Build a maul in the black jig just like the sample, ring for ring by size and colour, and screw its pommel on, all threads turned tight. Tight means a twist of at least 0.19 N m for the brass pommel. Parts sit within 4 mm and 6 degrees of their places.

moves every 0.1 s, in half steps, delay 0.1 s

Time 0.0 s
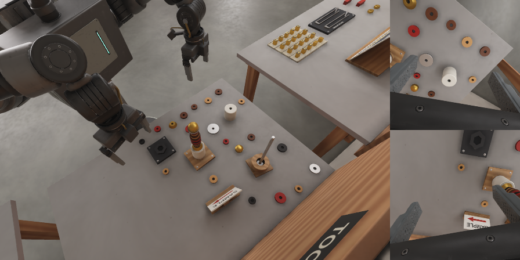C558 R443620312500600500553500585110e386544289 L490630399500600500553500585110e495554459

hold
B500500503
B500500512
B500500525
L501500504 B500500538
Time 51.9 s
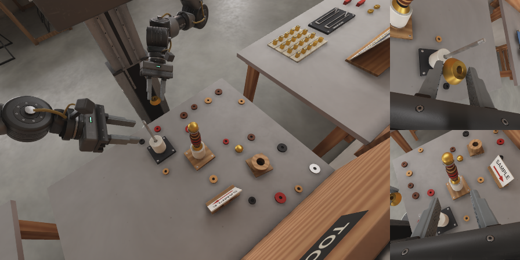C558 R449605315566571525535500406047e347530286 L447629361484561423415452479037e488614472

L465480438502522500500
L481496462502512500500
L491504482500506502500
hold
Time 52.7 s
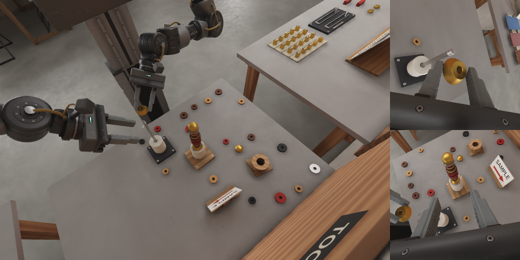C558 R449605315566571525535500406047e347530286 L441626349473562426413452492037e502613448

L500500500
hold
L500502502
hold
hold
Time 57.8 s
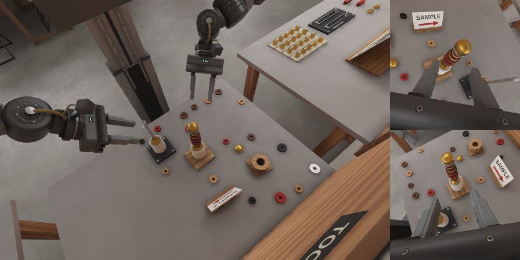C558 R449605315566571525535500406047e347530286 L495616349483569429402478502047e553577444

L616430481499508482500
L616430477499506484500
L614432477499506484500
L604442479501506486500
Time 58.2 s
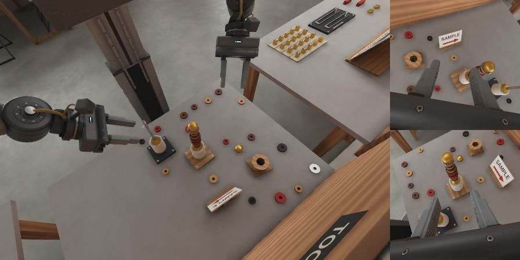C558 R449605315566571525535500406047e347530286 L520601345488570430401491508047e563559446

L591454483500504490500
L566472486499502494500
L540488491
L517496495500500498500
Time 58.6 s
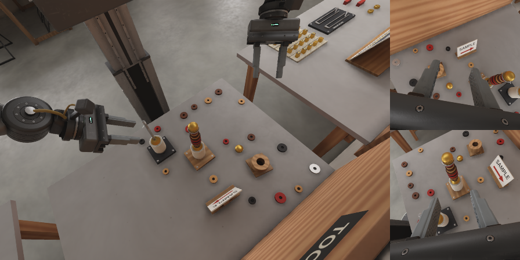C558 R449605315566571525535500406047e347530286 L539591341491571430401499511047e566550447

L504500499500500498500
hold
L498500500
hold
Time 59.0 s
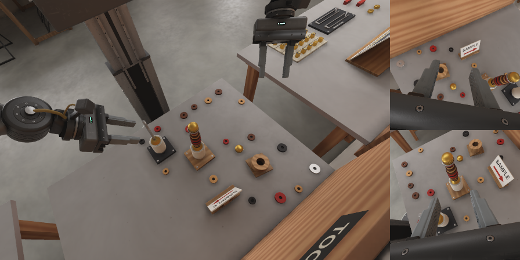C558 R449605315566571525535500406047e347530286 L541591341492571430401500511047e566550447

hold
hold
L495506493500502502500e501494494
L487514483503504507500e501494484
L479524470504506511500e496502467
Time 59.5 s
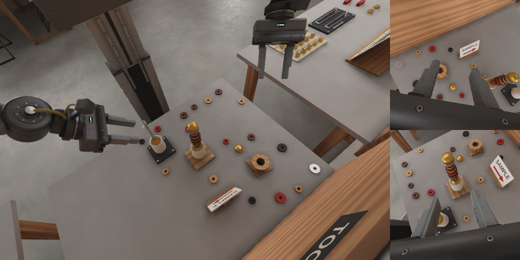C558 R449605315566571525535500406047e347530286 L540592340491571430401499512047e566549447

L473534458505508515500e492508456
L467544449506512520500e490504443
L462548442506514520500e488500435
L459552435506514520500e482500423
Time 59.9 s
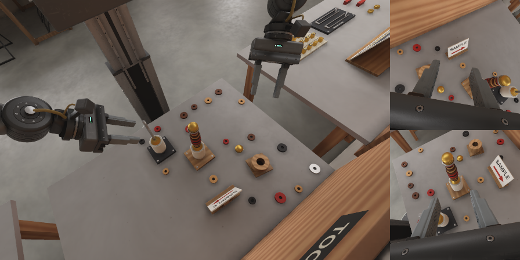C558 R449605315566571525535500406047e347530286 L534599330477572434403486519047e565550438

L460554431507516518500e478496414
L467552429505516515500e472492409
L475548428502516511500e468486410
L483540428499518506500e462482409
